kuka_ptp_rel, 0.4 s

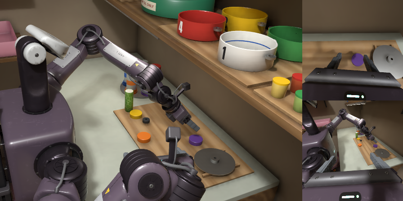R joints 88 118 -40 116 -78 87 -123, 254 -322 327, 21 91 -36, 98 -22 0, 110. L joints 122 26 -117 102 -55 -16 -23, 628 66 86, 70 -8 -71, -12 -99 0, 69. Torso joints 528. Base. Camera -40 -868 827, 40 77 -50, 90 -43 5

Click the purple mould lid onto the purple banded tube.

R: PTP_REL {A1 0.09, A2 0.00, A3 0.02, A4 0.04, A5 -0.02, A6 0.01, A7 0.06}
L: PTP_REL {A1 -4.08, A2 -3.98, A3 -0.98, A4 -3.53, A5 3.63, A6 -1.83, A7 -1.92}
